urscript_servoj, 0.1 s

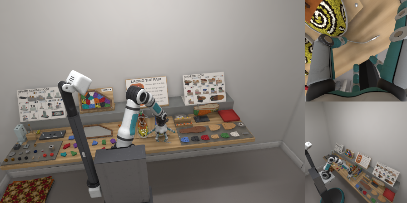R joints 40 22 123 7 31 139, 419 -276 64, 10 0 -99, -99 8 -10, 82, tips 0 -49 147, 113 -36 129, 29 40 147, -29 39 146, -111 -36 131. Torso joints 693. Base. Camera -838 -131 1203, 85 -6 -53, -10 -99 -5
servoj([0.6932, 0.3794, 2.1495, 0.1276, 0.5347, 2.4223])
rq_move(123)
set_thumb([0.000, -0.049, 0.147])
set_index([0.113, -0.036, 0.129])
set_middle([0.029, 0.040, 0.147])
set_ring([-0.029, 0.039, 0.146])
set_little([-0.111, -0.036, 0.131])
set_torso([0.693])
set_base([0.000, 0.000, 0.0000])

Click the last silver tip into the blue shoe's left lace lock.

servoj([0.6983, 0.3856, 2.1283, 0.1412, 0.5421, 2.4066])
rq_move(121)
set_thumb([0.000, -0.050, 0.147])
set_ring([-0.029, 0.040, 0.146])
set_little([-0.113, -0.037, 0.129])
set_base([0.000, 0.000, 0.0001])
